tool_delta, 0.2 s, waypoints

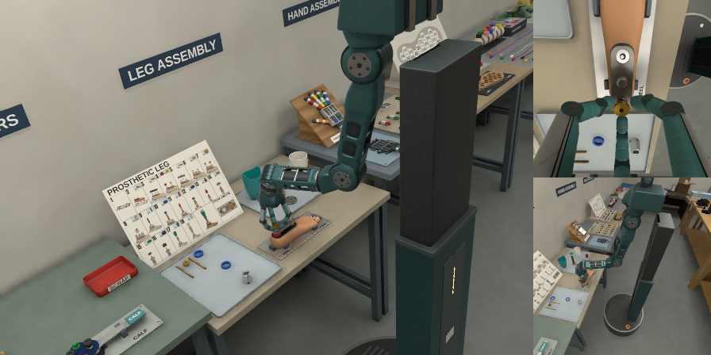R -108 1014 1425, 1 100 0, 26 0 -97, 28, tips 0 -22 152, 20 12 152, -20 11 152. Base. Camera 1119, -7 50 86, 99 14 0

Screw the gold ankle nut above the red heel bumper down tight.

R500499501500499464477t500506500i491495501m510494500
